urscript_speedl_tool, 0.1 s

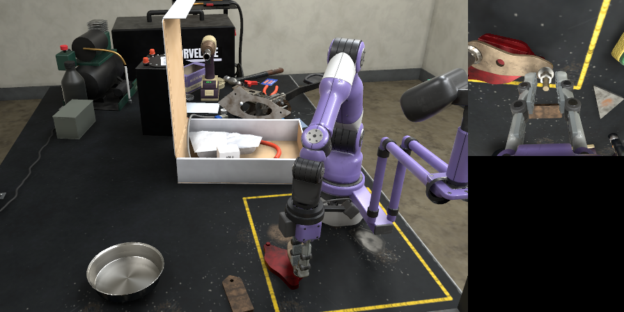R 126 591 654, 0 100 0, 29 0 -96, 21. Camera 658, 0 48 88, 100 0 0

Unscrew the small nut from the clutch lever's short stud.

speedl(in_tool([0.000, 0.000, 0.000, 0.00, 0.00, 0.91]), a=5)
rq_move(189)
